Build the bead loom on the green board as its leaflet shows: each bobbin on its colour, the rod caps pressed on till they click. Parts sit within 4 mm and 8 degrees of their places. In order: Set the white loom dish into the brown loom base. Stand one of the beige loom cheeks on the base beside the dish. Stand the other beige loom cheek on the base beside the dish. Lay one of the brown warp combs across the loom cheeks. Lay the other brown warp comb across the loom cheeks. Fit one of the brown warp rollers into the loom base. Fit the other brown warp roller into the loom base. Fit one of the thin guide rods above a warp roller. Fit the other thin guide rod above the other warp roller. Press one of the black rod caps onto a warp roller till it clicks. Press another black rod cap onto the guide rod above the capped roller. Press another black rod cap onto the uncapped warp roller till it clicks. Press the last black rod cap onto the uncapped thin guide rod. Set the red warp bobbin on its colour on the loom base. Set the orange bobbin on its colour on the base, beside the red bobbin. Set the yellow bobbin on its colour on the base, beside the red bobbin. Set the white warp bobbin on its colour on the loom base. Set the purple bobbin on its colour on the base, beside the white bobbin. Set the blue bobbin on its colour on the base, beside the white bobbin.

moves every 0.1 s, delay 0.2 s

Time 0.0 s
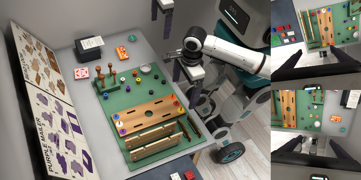C550 R527708514500600500466500594128e535652588 L544711422500600500466500594128e614655396

hold
B500500502
B500500508
B500500516
B500500524
R500500499 L501500499 B500500531
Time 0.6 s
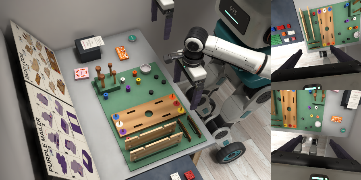C550 R527708512500600500465500594128e534652587 L546711420500600500464500593128e615655396

B500500538
B500500546
B500500552
B500500558
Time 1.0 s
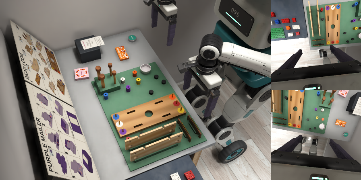C550 R528708501500600500455500589128e529652577 L557711411500600500455500589128e627655394

B500500563
B500500568
R501500499 L501500499 B500500572
B500500576
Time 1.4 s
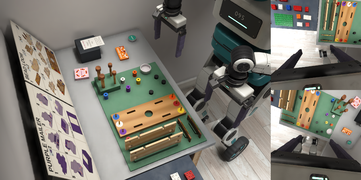C550 R534708481500600500440500580128e521652557 L578711399500600500439500580128e649655394

B500500578
B500500580
B500500582
B500500582
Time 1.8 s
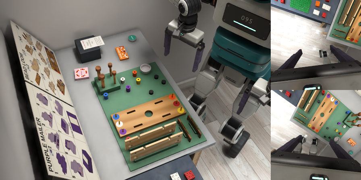C550 R547708458500600500423500563128e516652529 L609711388500600500423500563128e678655401

B500500582
B501500581
B501500579
B500500576
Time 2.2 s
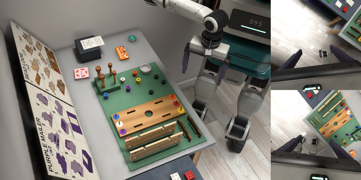C550 R565708438500600500409500542128e518652499 L643711386500600500409500542128e707655415

B500500572
B500500568
B500500564
B500500559
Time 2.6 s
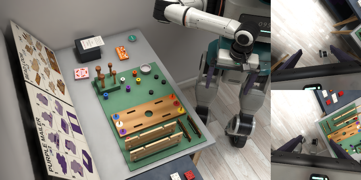C550 R586708424500600500402500520128e526652472 L674711391500600500402500520128e730655434

B500500553
R499500500 L499500500 B500500547
B500500540
L499500500 B500500532
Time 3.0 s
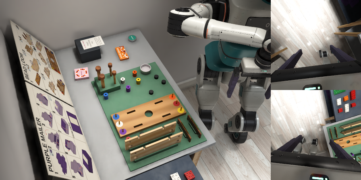C550 R604708417500600500400500503128e537652452 L696711399500600500400500503128e744655453

B500500525
R499500500 B500500518
L499500499 B500500510
R499500500 B501500500
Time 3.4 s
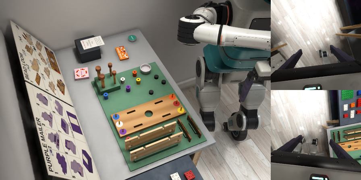C550 R614708414500600500400500493128e545652443 L707711405500600500400500493128e751655464

B506500488
B513500475
R499501499 L499501499 B520499462
B526499451
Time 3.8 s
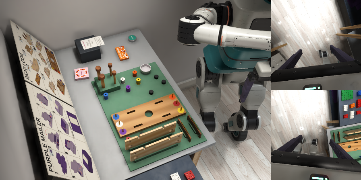C550 R612708413500600500400500495128e545652441 L706711403500600500400500495128e751655463

L498500499 B531498441
R499500500 B535498433
B537498429
B538497427
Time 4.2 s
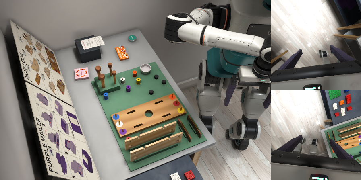C550 R595708406500600500401500511128e534652445 L685711381500600500401500511128e741655437

B538497427
B536498429
B533498435
B529498443
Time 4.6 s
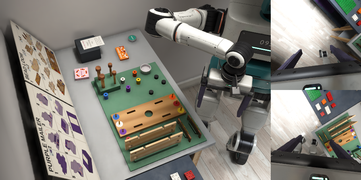C550 R569708401500600500405500533128e519652453 L652711357500600500405500533128e719655399

B524499453
B518499465
R501499500 B511500478
R501499500 L502499501 B505500490
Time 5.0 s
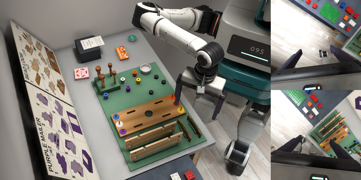C550 R550708402500600500412500548128e508652462 L624711344500600500412500548128e696655373

R502499500 B501500493
B500500485
L500500500 B501500471
L498500500 B502500459
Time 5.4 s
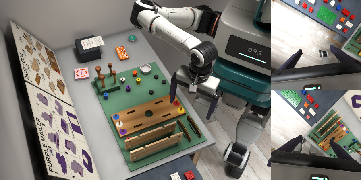C550 R547708403500600500414500551128e506652464 L619711343500600500414500551128e689655367

R498501501 B503500449
L499500500 B503500440
B504500433
B504500428
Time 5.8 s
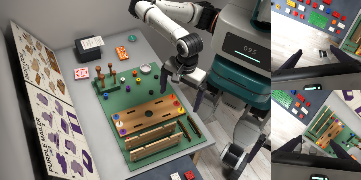C550 R537708414500600500422500562128e505652478 L600711344500600500422500562128e675655360

B504500425
B503500424
B503499425
B504499428
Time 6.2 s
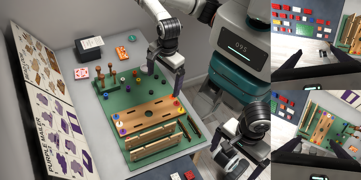C550 R524708434500600500437500578128e506652503 L570711352500600500437500578128e648655351

B504500432
B503500439
B502500447
B502500457
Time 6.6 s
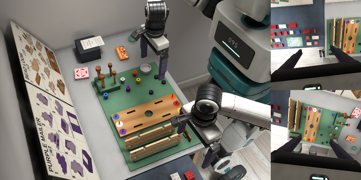C550 R515708456500600500456500590128e514652528 L543711366500600500456500590128e618655348

B501500467
R500500499 B501500479
L501500499 B501500491
R500500498
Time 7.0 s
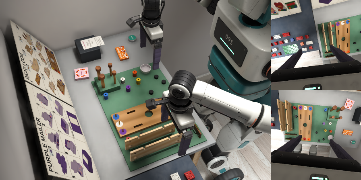C550 R513708469500600500467500594128e521652542 L529711377500600500467500594128e600655350

R500500498
hold
hold
hold
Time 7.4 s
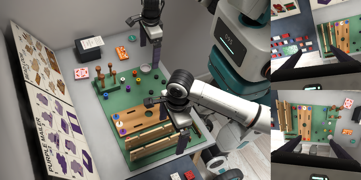C550 R513708469500600500468500595128e522652543 L529711377500600500467500595128e598655350

hold
R500507506500502500460
R500516512500505500460
R499527521500509500460
R499535528500513500500
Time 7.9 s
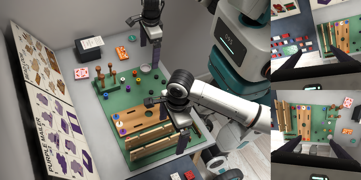C550 R513710471500600500470500595128e522653544 L529711377500600500468500595128e598655350

R500541532500514500460
R500543534500515500474e507519533
R499543534500515500500e509520533
R499543534500515500500e511520532
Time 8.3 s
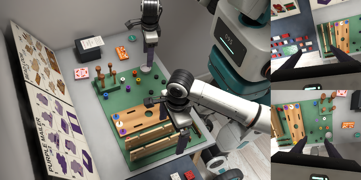C550 R513727484500600500489500599070e523660556 L529711377500600500468500595128e598655350

R500544535500515500500
R500543534500515500500
R499542532500514500500
R499539529501513500500
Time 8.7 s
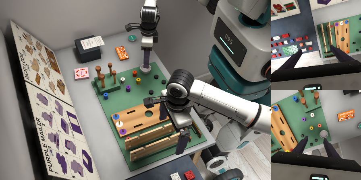C550 R513746499500600500512500599070e528669570 L529711377500600500468500595128e598655350

R500531521501509500500
R500522511500504500500
R500512504500502500500
hold
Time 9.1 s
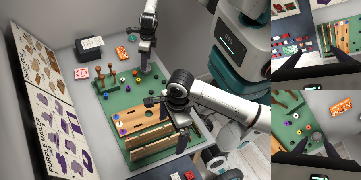C550 R512761510500600500528500596070e533678580 L529711377500600500468500595128e598655350

hold
hold
hold
R500509500
R499518500
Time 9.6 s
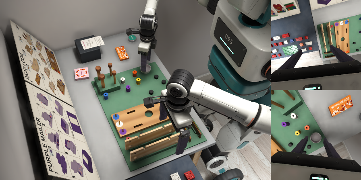C550 R512763510500600500529500596070e533679580 L529711377500600500468500595128e598655350

R499519500e496503495
R500514500
R500507500
R500503500
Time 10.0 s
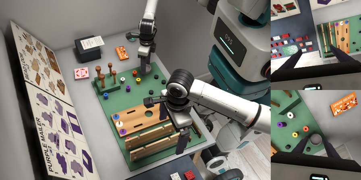C550 R512770510500600500529500596070e532680579 L528711377500600500468500595128e598655350

hold
hold
R500500500500499500472
hold
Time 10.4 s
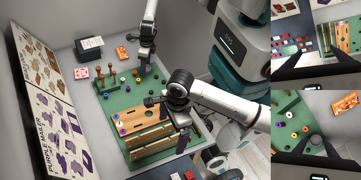C550 R512771510500600500529500596070e532681579 L528711377500600500468500595128e598655350

hold
hold
hold
hold
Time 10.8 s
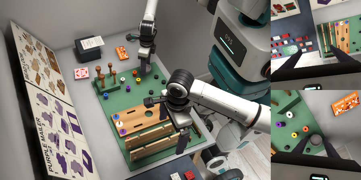C550 R512771510500600500528500596062e532681579 L529711377500600500468500595128e598655350

R500498500
R500491500
R500483499500501500500
R501477493500503500500
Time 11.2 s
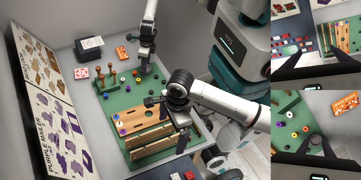C550 R512770510500600500528500596052e532681579 L528711377500600500468500595128e598655350

R501476483500506500500
R501481466500512500500
R501488450500518500500e472489457
R502495442500520500500e471490448
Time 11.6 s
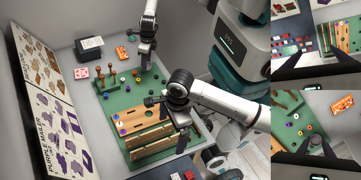C550 R512761505500600500535500594052e531678577 L529711377500600500468500595128e598655350

R502498441500521500500
R502499441499521500500
R502499440499521501500
R502501440499521501500
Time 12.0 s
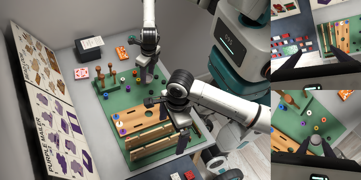C550 R513759480500600501562499578052e519674555 L529711377500600500467500595128e598656350

R502502441498520501500
R502506443498520500500e499505448
R501510448499519500500e503505449
R500514464499513501500
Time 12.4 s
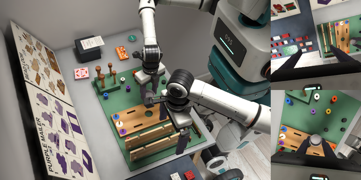C550 R514759454500600501583500555052e514675530 L528711377500600500468500595128e598656350

R499516480499507501500
R499510492
hold
R499500501
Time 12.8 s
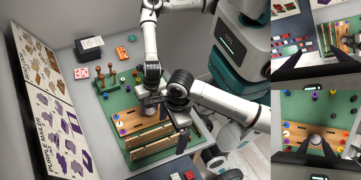C550 R515765440500600500592500540052e516678513 L529711377500600500468500595128e598655350

hold
R499500501500501500500
R500500500
R500501500
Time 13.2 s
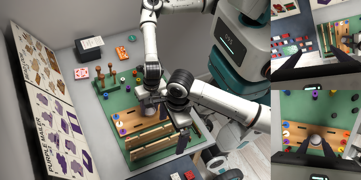C550 R514765440500600500592500540052e516679512 L529711377500600500468500595128e598655350

R499503500
R498504501
R498504501
R499504500
